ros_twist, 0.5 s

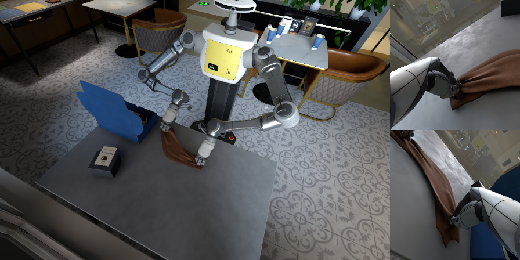R 517 -171 21, 13 -20 -97, 99 5 12, 0, tips 17 42 135, 19 57 136, 7 53 136, -11 52 132. L 635 104 22, 8 -10 -99, -100 -5 -7, 0, tips 18 -49 133, 27 -53 135, 5 -55 136, -11 -52 132. Base. Camera 1178 273 947, -61 -23 -76, -42 90 6

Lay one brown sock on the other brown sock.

right_twist: {linear: {x: 0.000, y: 0.000, z: 0.000}, angular: {x: 0.00, y: 0.00, z: 0.00}}
right_gripper: {position: 0.047}
right_thumb: {thumb_x: -0.015, thumb_y: -0.112, thumb_z: 0.023}
right_index: {index_x: 0.008, index_y: 0.082, index_z: 0.015}
right_middle: {middle_x: 0.002, middle_y: 0.075, middle_z: 0.009}
right_ring: {ring_x: 0.000, ring_y: 0.055, ring_z: -0.001}
left_twist: {linear: {x: 0.000, y: 0.000, z: 0.000}, angular: {x: 0.00, y: 0.00, z: 0.00}}
left_gripper: {position: 0.040}
left_thumb: {thumb_x: -0.012, thumb_y: 0.098, thumb_z: 0.023}
left_index: {index_x: 0.009, index_y: -0.085, index_z: 0.015}
left_middle: {middle_x: 0.002, middle_y: -0.072, middle_z: 0.009}
left_ring: {ring_x: -0.002, ring_y: -0.045, ring_z: 0.001}
cmd_vel: {linear: {x: 0.000, y: 0.000}, angular: {z: 0.000}}
